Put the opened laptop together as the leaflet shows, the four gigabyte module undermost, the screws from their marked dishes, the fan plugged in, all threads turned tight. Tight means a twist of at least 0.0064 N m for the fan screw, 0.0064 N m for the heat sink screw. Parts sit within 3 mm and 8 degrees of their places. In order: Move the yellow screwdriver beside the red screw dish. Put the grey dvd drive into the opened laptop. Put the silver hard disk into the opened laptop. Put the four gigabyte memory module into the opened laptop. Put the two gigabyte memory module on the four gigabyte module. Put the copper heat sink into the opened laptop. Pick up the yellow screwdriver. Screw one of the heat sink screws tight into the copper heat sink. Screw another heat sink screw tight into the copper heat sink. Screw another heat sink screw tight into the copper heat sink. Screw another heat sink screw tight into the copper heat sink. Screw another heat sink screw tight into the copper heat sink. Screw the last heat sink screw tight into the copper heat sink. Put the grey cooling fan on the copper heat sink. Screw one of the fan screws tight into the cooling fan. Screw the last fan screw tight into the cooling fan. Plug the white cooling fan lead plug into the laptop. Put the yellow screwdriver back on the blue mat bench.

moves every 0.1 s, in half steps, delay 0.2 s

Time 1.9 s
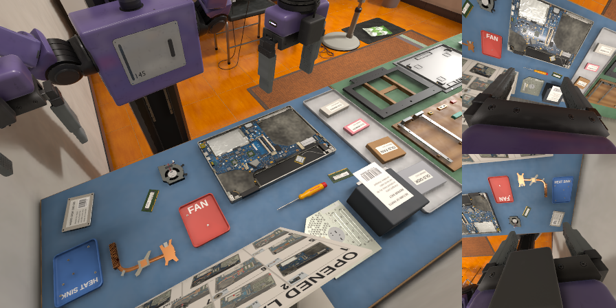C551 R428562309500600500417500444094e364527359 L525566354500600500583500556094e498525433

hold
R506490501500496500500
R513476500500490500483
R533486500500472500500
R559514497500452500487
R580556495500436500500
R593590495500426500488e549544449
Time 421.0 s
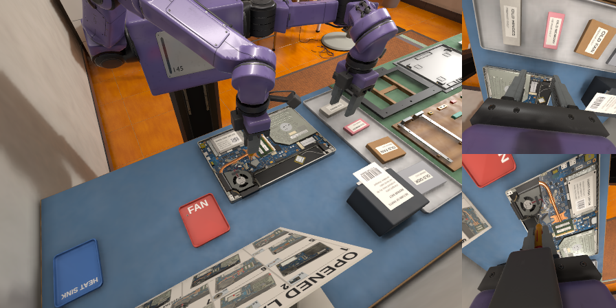C551 R509613350500600500475500597016e440528388 L577615387500600500546500411050e594579467

hold
R498494501500450500500e484504477
R500486503501398502500
R498484501501356502500
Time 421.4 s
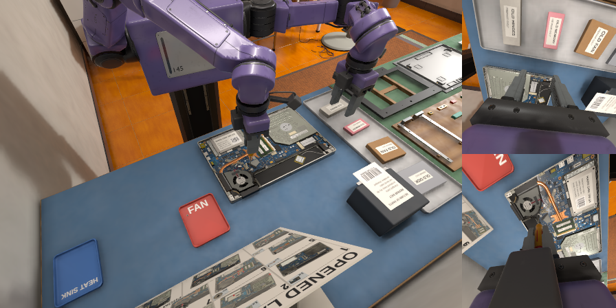C551 R509613350500600500477500597016e441528389 L577615387500600500546500411050e594579467

R498488501500338500500e460520443
R498494501502334499500e459528438
R498498501502332499500
R497498500500332500500e463540440
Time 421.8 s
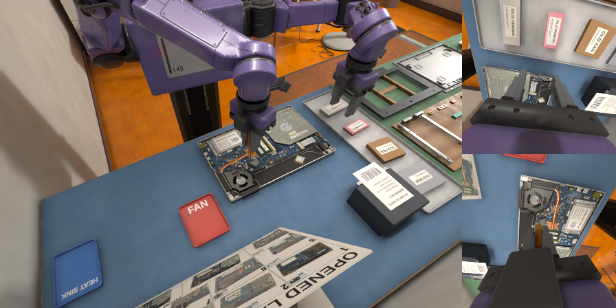C551 R508611350500600500419500559016e436530383 L577615387500600500546500411050e594579467

R496500498500332500500
R496500498500330500500
R496500498500330500500e475550449
R498500497500330500500
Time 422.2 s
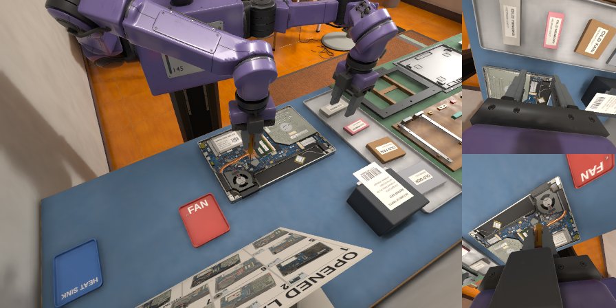C551 R508611350500600500403500474016e430535374 L577615387500600500546500411050e594579467

R498500497500332500500e480558452
R500500497500332500500
R500500497500332500500e486562460
R500500497500330500500
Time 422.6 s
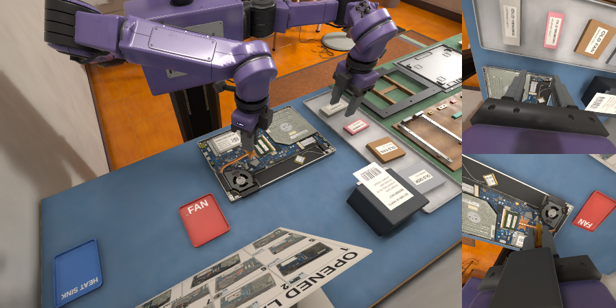C551 R508611350500600500460500408016e426543366 L577615387500600500546500411050e594579467

R500500497500330500500e492564468
R500500497500330500500
R500500497500332500500e499564476
R500500497500332500500
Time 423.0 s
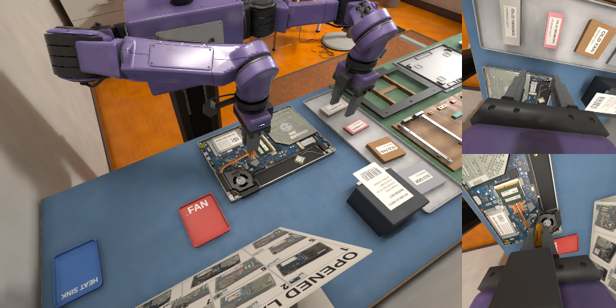C551 R508611350500600500547500412016e425552361 L577615387500600500546500411050e594579467

R502500499500332500500e502564483
R503500500500330500500
R503500500500330500500e507564489
R503500500500330500500
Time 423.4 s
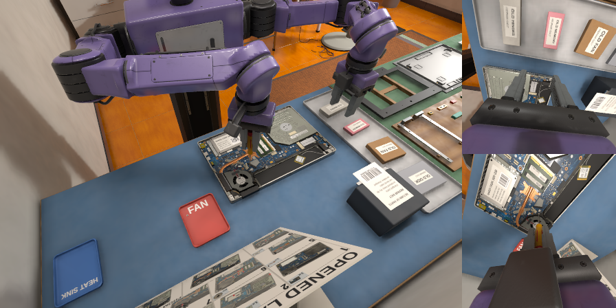C551 R508611349500600500598500482016e425561357 L577615387500600500546500411050e594579467

R501500502500330500500e511566494
R501500502500332500500
R501500502500332500500e517566499
R501504502500332500500
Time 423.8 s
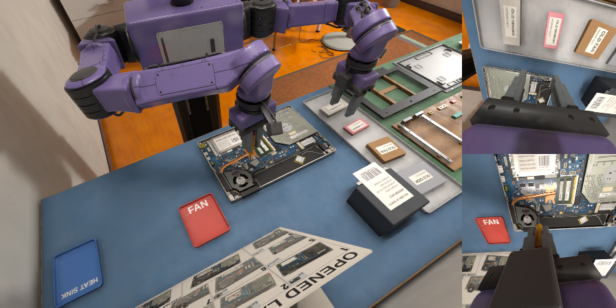C551 R508611350500600500575500566016e426570356 L577615387500600500546500411050e594579467

R501508502500338500500
R500514503500380500500e507540502
R498516501500438500500e503520500
R500512500500520500500e493494498
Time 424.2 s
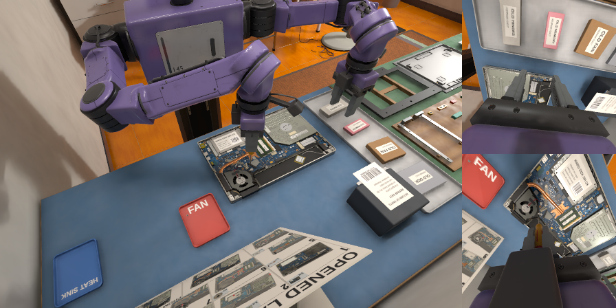C551 R509611350500600500498500600016e429580356 L577615387500600500546500411050e594579467

R499506498500588500500e492468496
R499504498500636500500
R499504498500658500500e488442497
R499504498500666500500
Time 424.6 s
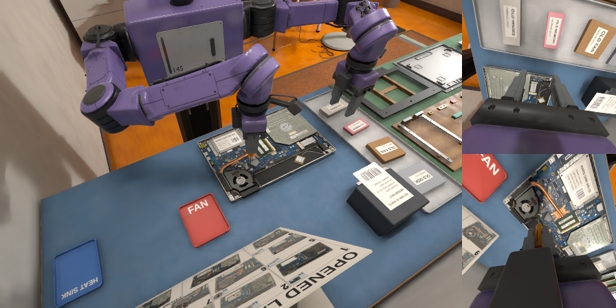C551 R509613350500600500505500600016e428581356 L577615387500600500546500411050e594579467

R499504498500670500500e487440503
R498504497502670499500
R496504498502672499500e491440507
R497504500500670500500
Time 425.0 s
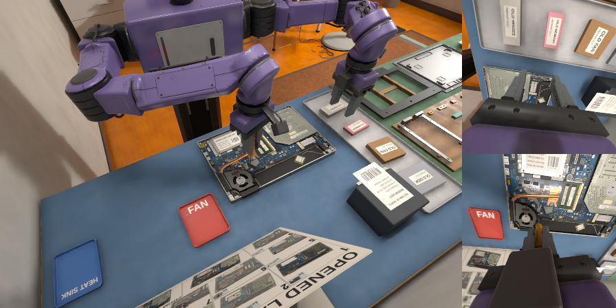C551 R509613350500600500579500561016e426572356 L577615387500600500546500411050e594579467

R497504500501670502500e496442514
R498504501501670502500
R498504501501670502500e498442520
R497504502500672500500
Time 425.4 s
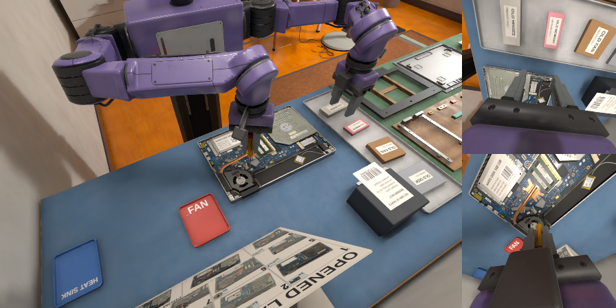C551 R508613349500600500597500476016e425562357 L577615387500600500546500411050e594579467

R497504502500672500500e504442525
R500504503500670500500
R500504503501670502500e512444531
R500504503501670502500
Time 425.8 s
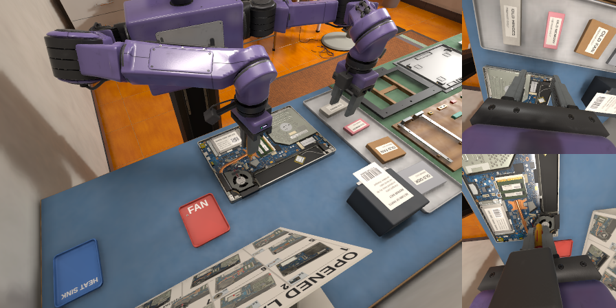C551 R508613350501600500542500409016e424553360 L577615387500600500546500411050e594579467

R500504503500672500500e518444539
R500504503500670500500
R501504502500670500500
R501504502500670500500e527452550
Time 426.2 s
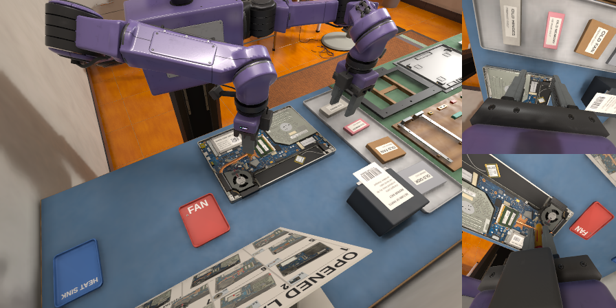C551 R508613350500600500455500411016e426544366 L577615387500600500546500411050e594579467

R503504500500670500500
R503504500500670500500e532462551
R503504500500670500500e531468549
R503504500500670500500
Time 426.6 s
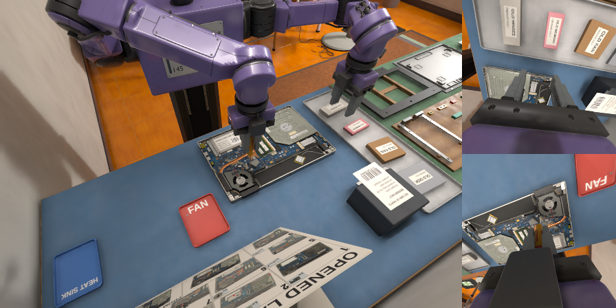C551 R508613350500600500402500479016e430536373 L577615387500600500546500411050e594579467

R503504500500670500500e536474553
R502504499500670500500
R502504499500662500500
R502504499500620500500
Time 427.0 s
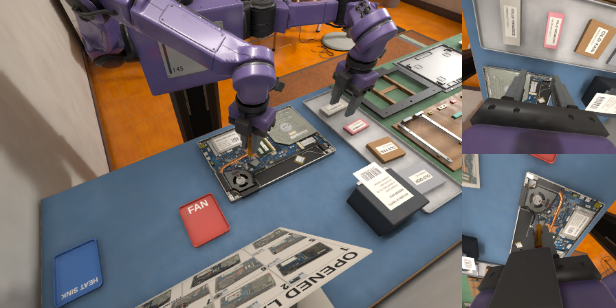C551 R508613350500600500423500564016e435531381 L577615387500600500546500411050e594579467

R500504500498572501500
hold
R500504500
hold
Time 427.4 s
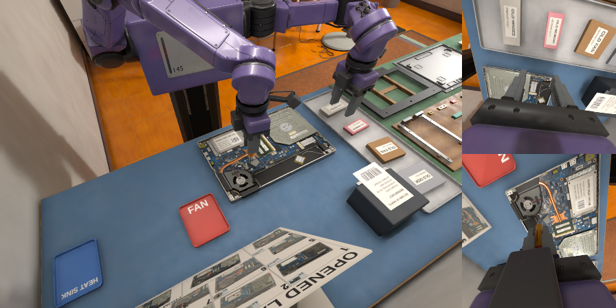C551 R509613350500600500474500597016e440528388 L577615387500600500546500411050e594579467

hold
R498494501501450502500e484504477
R500486503500400500500
R498484501500356500500
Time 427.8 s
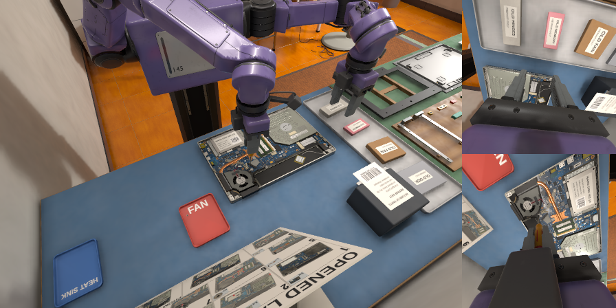C551 R509613350500600500477500597016e440528389 L577615387500600500546500411050e594579467

R498488501502338499500e460522443
R496494501500334500500e460530440
R497498500501332502500
R497498500500332500500e466540440
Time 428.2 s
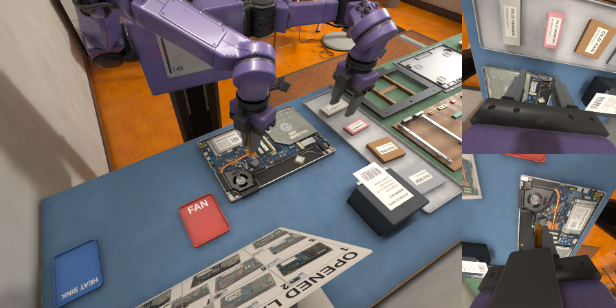C551 R508611350500600500419500559016e436529383 L577615387500600500546500411050e594579467

R497500500500332500500
R497500500500332500500e469548445
R496500498500330500500
R498500497500330500500e476556450
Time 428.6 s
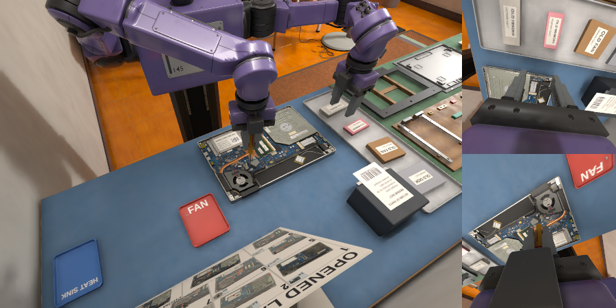C551 R508611350500600500403500474016e430535374 L577615387500600500546500411050e594579467

R499500496500330500500
R500500497500332500500e484560457
R500500497500332500500
R500500497500332500500e490562465
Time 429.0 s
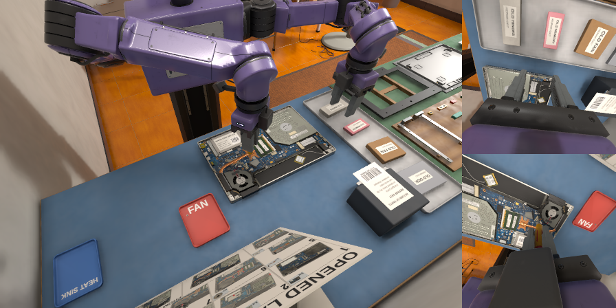C551 R508611350500600500461500408016e426543366 L577615387500600500546500411050e594579467

R500500497500330500500
R500500497500330500500e496564472
R500500497500330500500
R502500499500332500500e500564480
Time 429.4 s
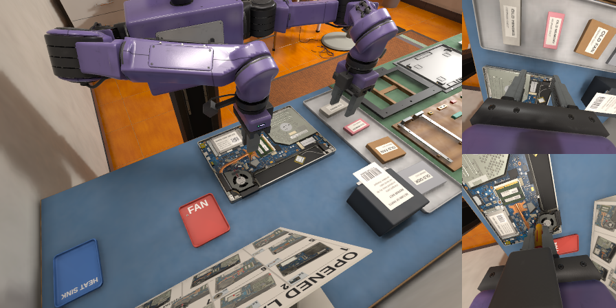C551 R508611350500600500547500412016e425552361 L577615387500600500546500411050e594579467

R502500499500332500500
R503500500500332500500e504564486
R502500499500330500500
R503500500500330500500e511568491
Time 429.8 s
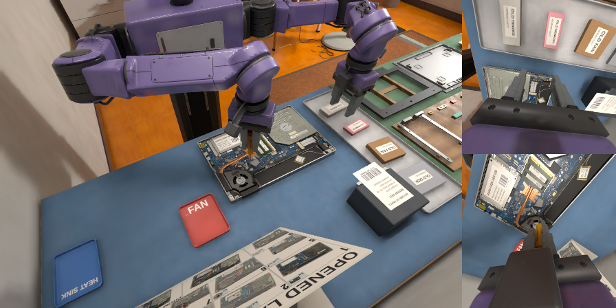C551 R508611350500600500598500481016e425561357 L577615387500600500546500411050e594579467

R501500502500330500500
R501500502500330500500e513570497
R501500502500330500500
R501504502500332500500
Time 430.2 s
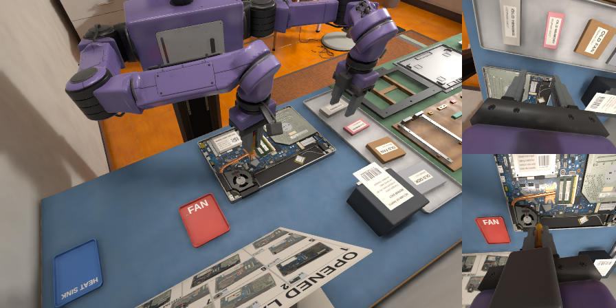C551 R509611350500600500576500566016e426571356 L577615387500600500546500411050e594579467

R501508502500340500500
R500514503500380500500e507536502
R498516501500438500500
R500512500500520500500
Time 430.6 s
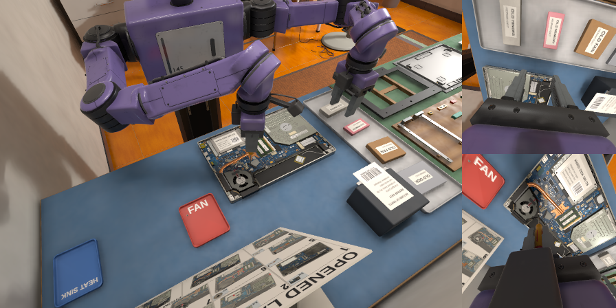C551 R509611350500600500498500600016e429580356 L577615387500600500546500411050e594579467

R499508498500588500500e492470496
R499504498500636500500e489454496
R499504498500658500500
R499504498500668500500e484440500
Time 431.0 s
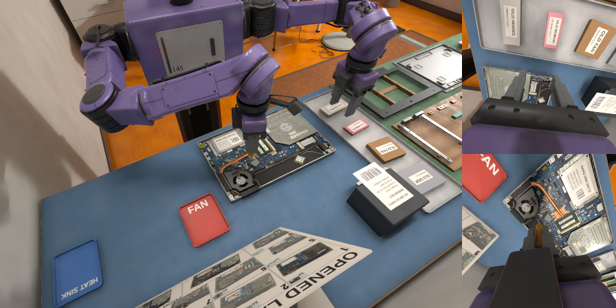C551 R509613350500600500504500600016e428581356 L577615387500600500546500411050e594579467

R499504498500670500500
R498504497500672500500e487438506
R496504498500672500500
R497504500500672500500e493442511
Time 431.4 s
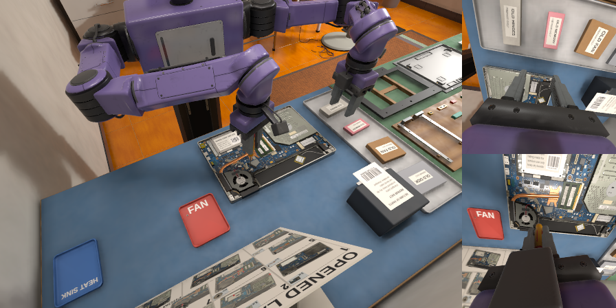C551 R509613350500600500579500561016e426572356 L577615387500600500546500411050e594579467

R497504500500672500500
R497504500500672500500e497444515
R497504500500672500500
R498504501500672500500e502442522
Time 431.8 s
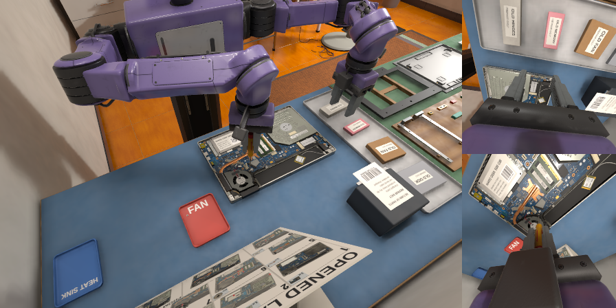C551 R508613350500600500597500476016e425563357 L577615387500600500546500411050e594579467

R498504501500672500500
R498504501500670500500
R500504503500670500500e510440533
R500504503500670500500
